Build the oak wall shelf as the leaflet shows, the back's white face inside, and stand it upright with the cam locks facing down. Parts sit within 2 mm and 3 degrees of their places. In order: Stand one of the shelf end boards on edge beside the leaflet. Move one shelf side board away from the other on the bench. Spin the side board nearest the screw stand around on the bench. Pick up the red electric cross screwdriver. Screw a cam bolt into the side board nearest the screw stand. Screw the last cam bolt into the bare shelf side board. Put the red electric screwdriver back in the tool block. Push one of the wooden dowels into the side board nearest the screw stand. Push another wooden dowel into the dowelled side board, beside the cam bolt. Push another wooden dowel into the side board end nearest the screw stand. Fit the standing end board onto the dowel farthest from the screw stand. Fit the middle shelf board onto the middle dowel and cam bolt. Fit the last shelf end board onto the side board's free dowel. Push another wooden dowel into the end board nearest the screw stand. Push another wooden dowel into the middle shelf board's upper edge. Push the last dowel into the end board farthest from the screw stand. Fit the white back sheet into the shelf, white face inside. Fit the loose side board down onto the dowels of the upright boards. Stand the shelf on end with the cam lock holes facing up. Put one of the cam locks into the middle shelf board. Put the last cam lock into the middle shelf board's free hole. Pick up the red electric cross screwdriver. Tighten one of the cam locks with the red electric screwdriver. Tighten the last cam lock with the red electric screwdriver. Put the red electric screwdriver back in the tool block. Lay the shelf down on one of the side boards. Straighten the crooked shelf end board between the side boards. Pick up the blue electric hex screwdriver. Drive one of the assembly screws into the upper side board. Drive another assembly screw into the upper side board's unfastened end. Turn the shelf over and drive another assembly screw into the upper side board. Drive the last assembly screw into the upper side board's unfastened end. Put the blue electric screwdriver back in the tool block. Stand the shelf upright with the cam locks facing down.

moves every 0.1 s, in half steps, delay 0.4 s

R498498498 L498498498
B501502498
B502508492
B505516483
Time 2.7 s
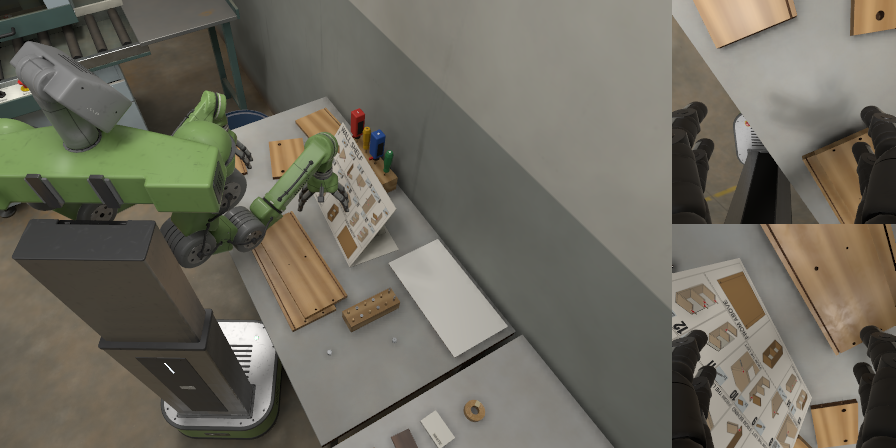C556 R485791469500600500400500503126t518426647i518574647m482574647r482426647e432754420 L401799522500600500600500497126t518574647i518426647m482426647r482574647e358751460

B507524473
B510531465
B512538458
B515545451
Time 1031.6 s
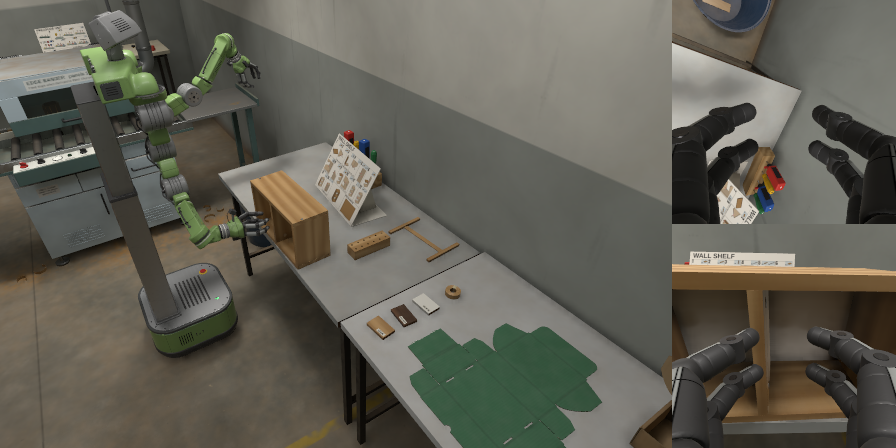C536 R416765618587506549549496413040t519472646i518528647m482528647r482472646e321741650 L385691838538587532548452573047t518531646i518468646m482468647r482532647e315686780

hold
R498498500
R502498502
R520498513
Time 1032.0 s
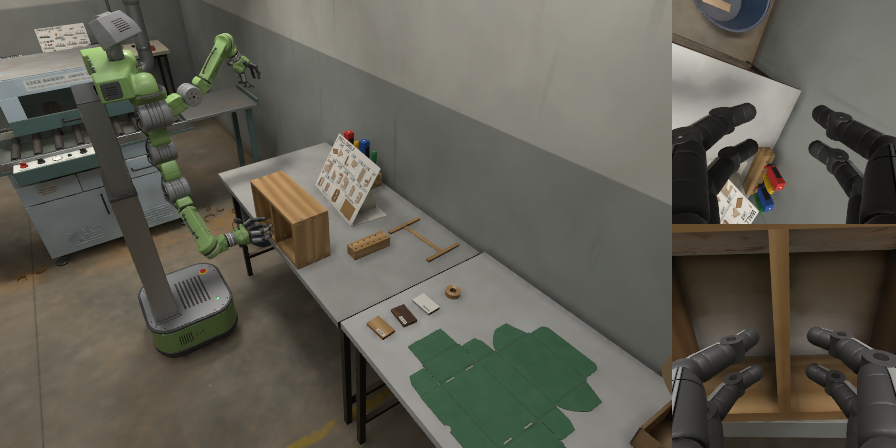C536 R417777626585500553553500415040t519472646i518528647m482528647r482472646e323742648 L385691838538587532548452573047t518531646i518468646m482468647r482532647e315686780

R539496525500500498500
R549498532
R549498532
R547498530
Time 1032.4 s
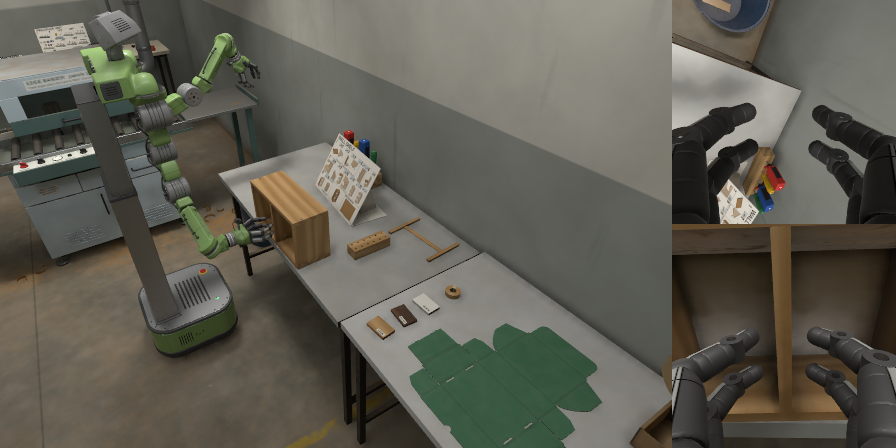C536 R417777626585500553553500415040t519472646i518528647m482528647r482472646e323742648 L384691838538587532548452573047t518531646i518468646m482468647r482532647e315686780

R547498530
R545498530
R541498527
R524498515
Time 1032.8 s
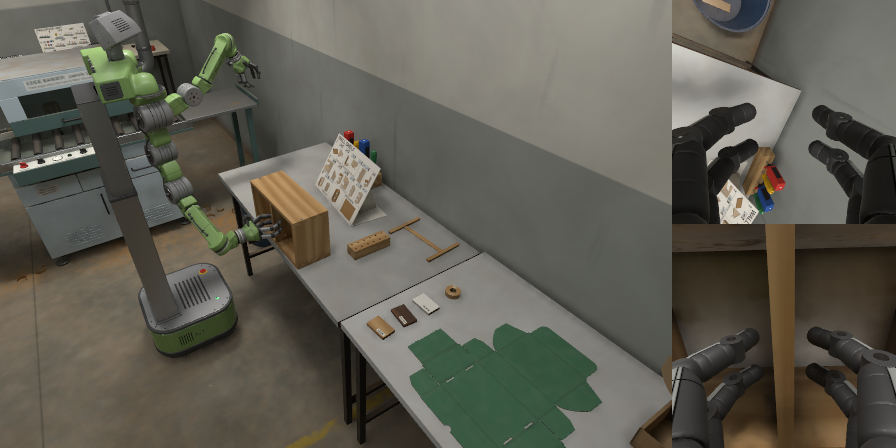C536 R427776632585500553553500415040t519472646i518528647m482528647r482472646e325742648 L385691838538587532548452573047t518531646i518468646m482468647r482532647e315686780

R506500504
R498498500
Rt500502500i500497500m500497500r500503500
Rt500505500i500495500m500495500r500505500
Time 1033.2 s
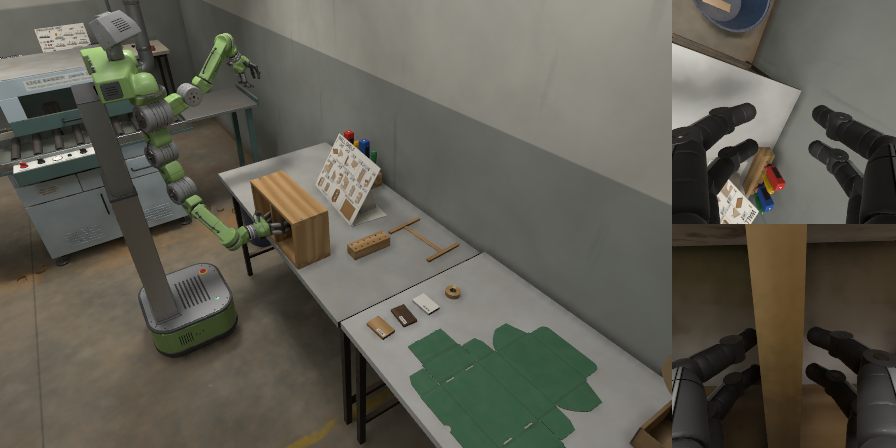C536 R437776639585499553553500415040t519472646i518528647m482528647r482472646e329742647 L385691838538587532548452573047t518531646i518468646m482468647r482532647e315686780

Ri500495500m500495500
Rt500505500i500495500m500495500r500505500
Rt500505500i500495500m500495500r500505500
Rt500505500i500495500m500495500r500505500
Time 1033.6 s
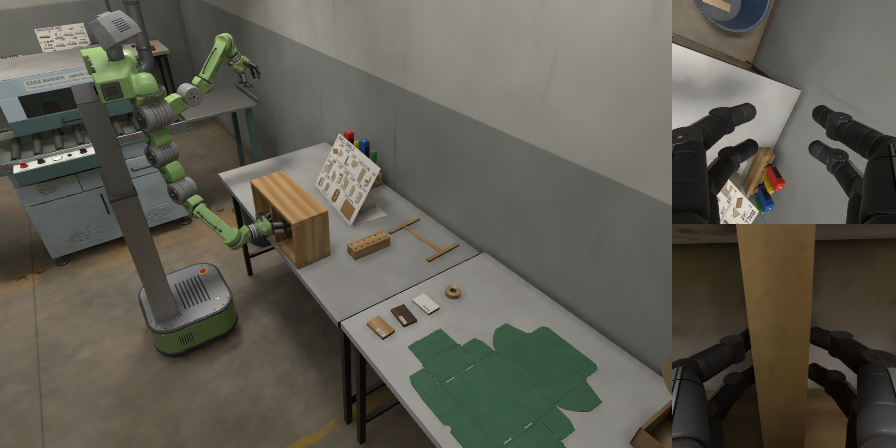C536 R438776639585500553553500415039t519472646i518527647m482527647r482473646e330742647 L385691838538587532548452573047t518531646i518468646m482468647r482532647e315686780

Rt500505500i500495500m500495500r500505500
Rt500505500i500495500m500495500r500505500
Rt500505500i500495500m500495500r500505500
Rt500505500i500495500m500495500r500505500
